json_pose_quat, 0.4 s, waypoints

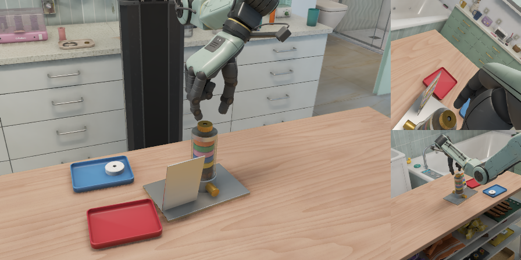R 751 -32 1059, 1 1 -100, 27 -96 0, 26, tips 19 24 149, 19 88 150, 8 52 90, -14 48 79. Camera 1489 -292 1438, -84 26 -48, 28 96 3
{"arm": {"position": [0.751, -0.032, 1.059], "rotation": [0.003, -0.991, -0.134, -0.004], "gripper": 0.026, "thumb": [0.019, 0.024, 0.149], "index": [0.019, 0.088, 0.150], "middle": [0.008, 0.052, 0.090], "ring": [-0.014, 0.048, 0.079]}}

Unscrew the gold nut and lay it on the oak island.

{"arm": {"position": [0.750, -0.044, 1.042], "rotation": [-0.001, -0.999, 0.044, 0.000], "gripper": 0.027, "thumb": [0.019, 0.025, 0.149], "middle": [0.007, 0.052, 0.090]}}
